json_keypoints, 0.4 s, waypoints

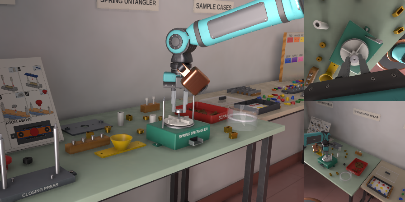R 545 128 110, 0 0 -100, -73 -68 0, 25. Camera -207 982 396, 70 -68 -23, -69 -72 2
{"arm": {"points": [544.6, 127.4, 229.5, 561.1, 142.9, 109.6, 528.3, 112.6, 109.5]}}

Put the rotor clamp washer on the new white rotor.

{"arm": {"points": [544.5, 128.1, 223.2, 558.6, 141.7, 103.3, 530.3, 115.4, 103.2]}}
